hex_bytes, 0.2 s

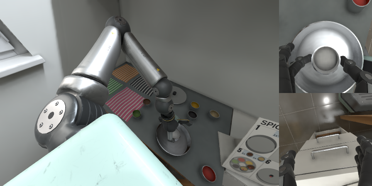R 527 581 -181, 0 100 0, -71 0 71, 126, tips 0 -75 145, 23 74 147, 0 74 147, -23 74 147. L 191 530 179, 39 90 -19, -42 0 -91, 54, tips 0 38 145, 23 -73 147, 0 -34 146, -23 -71 147. Base. Head 45 48. Camera 1388, 0 74 67, 100 0 0

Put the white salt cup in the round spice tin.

8008008008008008000008008008008008008008008008008008008007EF80181A800800800B06800800800800800800800800800800800800800800800800800
